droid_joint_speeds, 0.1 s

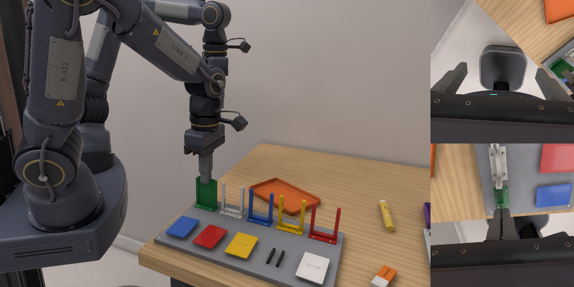R joints 0 17 15 117 -30 56 73, 377 -172 90, 0 0 -100, -63 -78 0, 1. L joints -36 28 -5 81 -15 82 35, 444 39 232, 0 0 -100, 0 -100 0, 110. Torso joints 436. Camera 256 -840 409, 20 92 -33, 98 -21 0

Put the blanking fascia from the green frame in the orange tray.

[-0.01, -0.11, 0.04, -0.07, 0.09, 0.16, -0.07, 1.00, 0.00, 0.00, 0.00, 0.00, 0.00, 0.00, 0.00, 0.00, 0.000]
